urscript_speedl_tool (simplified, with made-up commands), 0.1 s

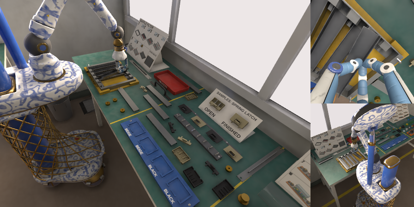R -195 610 1024, 1 100 1, 68 0 -74, 0, tips 0 -8 146, 5 4 145, -5 4 146. Base. Camera 677, 4 66 75, 100 -6 0

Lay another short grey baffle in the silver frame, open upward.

speedl(in_tool([-0.038, 0.038, 0.072, 0.00, 0.01, 0.34]), a=5)
rq_move(229)
set_thumb([0.000, 0.000, 0.000])
set_index([0.000, 0.000, 0.000])
set_middle([0.000, 0.000, 0.000])
set_base([0.000, 0.000, 0.00])
